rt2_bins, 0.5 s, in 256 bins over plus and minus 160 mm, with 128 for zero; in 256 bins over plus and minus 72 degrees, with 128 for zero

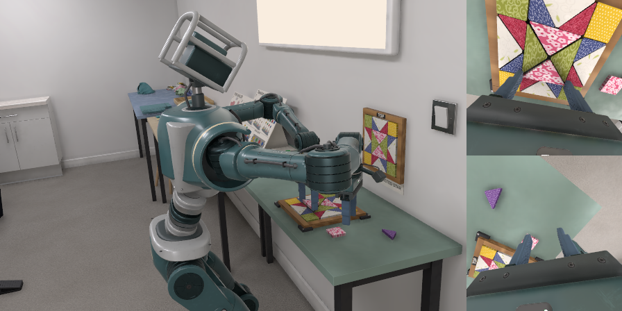R 367 -274 96, 0 0 -100, -71 -70 0, 51. L 363 -23 43, 0 1 -100, 0 -100 -1, 82. Base. Camera -208 -1240 628, 25 92 -29, 96 -28 -8

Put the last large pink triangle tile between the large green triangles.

0 128 128 128 128 128 128 138 128 128 121 128 128 128 87 128 128 128
